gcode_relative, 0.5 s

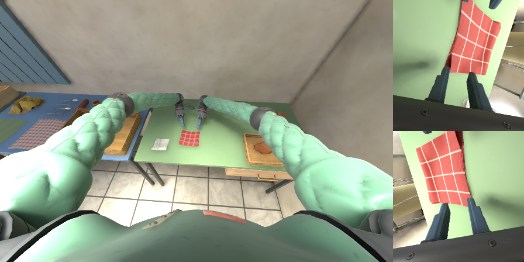R 808 -11 853, -65 25 -72, 73 -4 -68, 29. L 824 110 855, -67 -17 -72, -74 4 67, 30. Base. Head 0 52. Camera 145 1 1667, 61 0 -80, 0 -100 0

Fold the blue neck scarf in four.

T1 G91 G1 X2.2 Y-0.3 Z3.5 A0.0 B-0.3 C0.0 S29.5
T2 G91 G1 X2.8 Y-0.1 Z2.7 A-0.1 B-0.1 C0.0 S29.7
